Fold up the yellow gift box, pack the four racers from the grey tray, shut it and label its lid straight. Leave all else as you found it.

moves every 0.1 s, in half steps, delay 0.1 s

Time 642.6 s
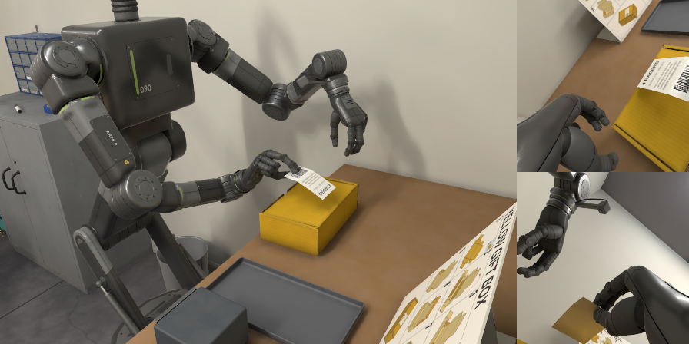C524 R516609491584508446507400495000t515542624i524552625m507552625r490543556l478541551e423606462 L550603513493599511446486583040t515480624i523426625m506426625r490460566l478461560e511590588

hold
R497498498
hold
hold
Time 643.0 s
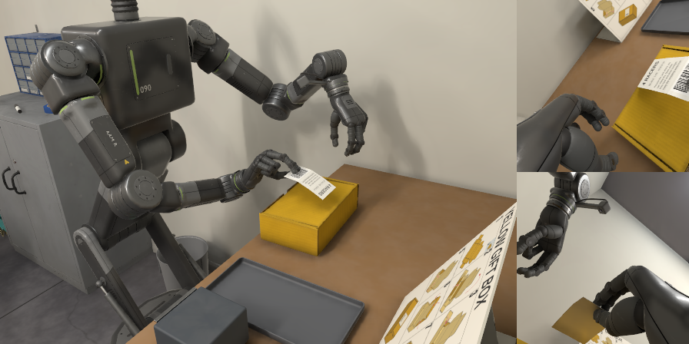C524 R516609491584508446507400495000t515542624i524552625m507552625r490543556l478541551e423606462 L550603514492599511446486583040t515480624i523426625m506426625r490460566l478461560e511590588

hold
hold
R497520501 L489502487497516501500
R495542502500498500500 L481506473495532504500
R495550502502498501500 L477510462494542506500
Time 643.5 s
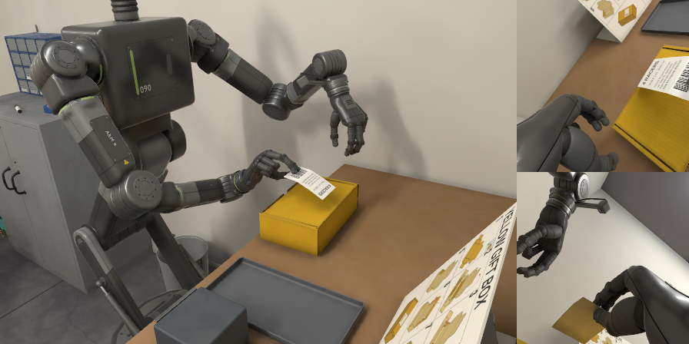C524 R516610491584508446507400495000t515542624i524552625m507552625r490543556l478541551e423606462 L550603513493599511448487585040t515480624i523426625m506426625r490460566l478461560e511590588

R495540502504498505500 L478510461493542505500
R497524501510500515500 L477510462493542505500
R497514501518500526500 L476510461493542505500
R496506500522500535500 L476510461493544505500
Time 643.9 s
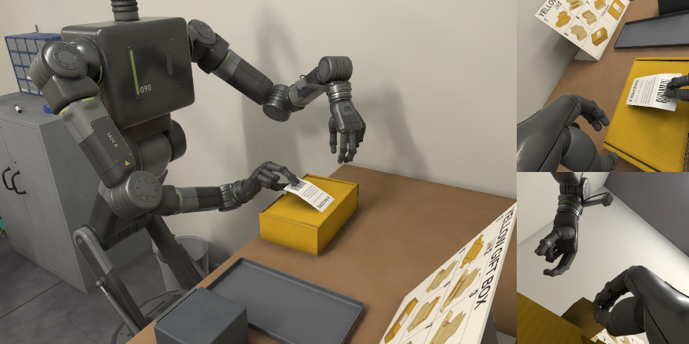C524 R515619491584513447511401493000t515542624i524552625m507552625r490543556l478541551e421608465 L546606506492599509474489596040t515480624i523426625m506426625r490460566l478461560e511590584

R496506500523500536500 L476510461493544505500
R498506499523500536500e487500486 L477510464493542505500
R501506498522500535500 L477510464494542506500
R502502497522500535500 L477510462494542506500
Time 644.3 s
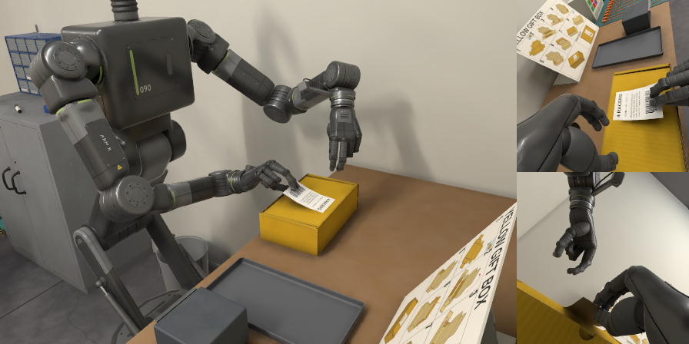C524 R515621491579536450530407481000t515542624i524552625m507552625r490543556l478541551e417609462 L542608500491599507499492600040t515480624i523426625m506426625r490460566l478461560e512590578

R503500495522500535500 L477510462493542505500
R502498497515500522500 L477510462493542505500
L475512463493542505500
L472516459494540503500
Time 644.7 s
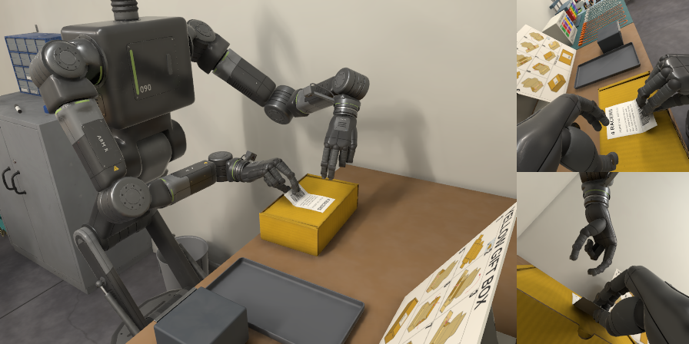C524 R515623491568560458551420467000t515542624i524552625m507552625r490543556l478541551e416609461 L538610492489599506530498595040t515480624i523426625m506426625r490460566l478461560e513588571

R497498501500500500500 L468526459495538504500
L463538463496528503500
L460548473
L463548489
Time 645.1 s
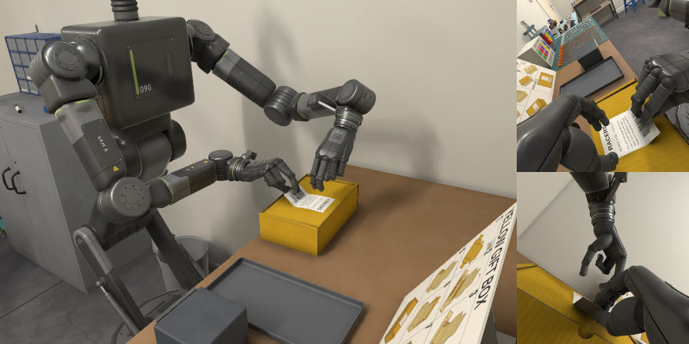C524 R515623491567561458551421467000t515542624i524552625m507552625r490543556l478541551e416609461 L532615485487599506552502585040t515480624i523426625m506426625r490460566l478461560e512587562

L471540502500500500500
L484532507
L493528505
L497516501
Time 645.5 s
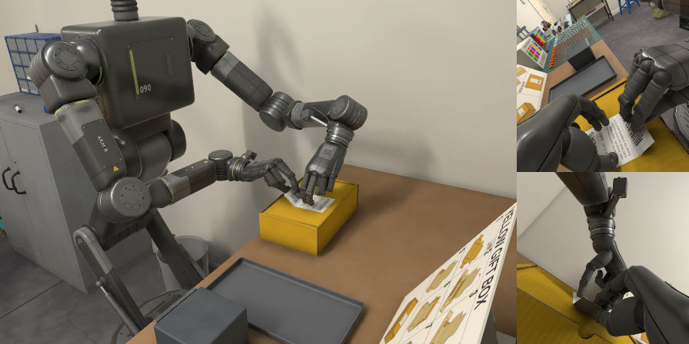C524 R515623491567561458551421467000t515542624i524552625m507552625r490543556l478541551e416609461 L527624484487599506553502585040t515480624i523426625m506426625r490460566l478461560e509591563

hold
L497514501
hold
Lm500499501
R498496499t501510496i499495498m499495497
